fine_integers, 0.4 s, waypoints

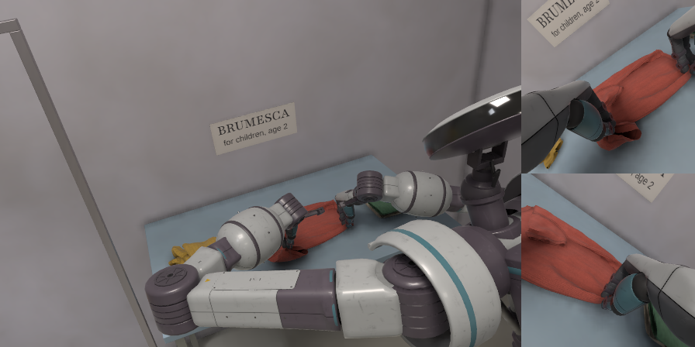R 704 -71 30, 1 0 -100, 99 -10 1, 0, tips 22 48 154, 31 66 156, 6 62 153. L 687 181 67, -1 0 -100, -100 10 1, 0, tips 22 -50 153, 31 -60 154, 8 -60 154. Base. Camera -309 608 1030, 80 -29 -53, -42 -90 -13
70399,-7139,3027,23291,20972,60,0,2176,4810,15402,3056,6576,15551,644,6199,15321,68680,18080,6672,21105,-23239,-94,0,2165,-5046,15344,3078,-6044,15426,775,-5978,15416,0,0,0

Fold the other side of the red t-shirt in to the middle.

71506,-7248,3936,23294,20978,32,0,2577,8433,13810,2822,4165,14424,686,5379,14890,68666,18090,6662,21104,-23240,-92,0,2528,-8341,13800,2775,-3843,14386,672,-4968,14846,0,7,0
